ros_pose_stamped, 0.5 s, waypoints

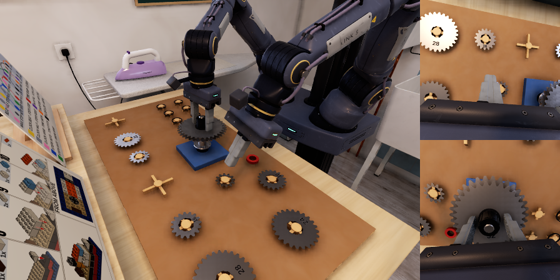R 552 1 127, 1 0 -100, 15 -99 0, 51. L 610 217 153, 40 -12 -91, 1 -99 14, 0. Base. Camera 876 525 482, -46 -69 -56, -83 56 0
right_pose: {position: {x: 0.5524, y: 0.0014, z: 0.1270}, orientation: {x: -0.997, y: -0.074, z: -0.003, w: 0.000}}
right_gripper: {position: 0.0509}
left_pose: {position: {x: 0.6099, y: 0.2165, z: 0.1530}, orientation: {x: 0.976, y: 0.018, z: 0.206, w: 0.066}}
left_gripper: {position: 0.0000}
base: {forward: 0.0000, left: 0.0000, turn_left: 0.000}

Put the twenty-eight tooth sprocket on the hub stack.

right_pose: {position: {x: 0.5535, y: 0.0019, z: 0.1640}, orientation: {x: -0.997, y: -0.074, z: -0.003, w: 0.000}}
right_gripper: {position: 0.0508}
left_pose: {position: {x: 0.6447, y: 0.2112, z: 0.1274}, orientation: {x: 0.976, y: 0.018, z: 0.206, w: 0.066}}
left_gripper: {position: 0.0003}
base: {forward: 0.0000, left: 0.0002, turn_left: 0.000}
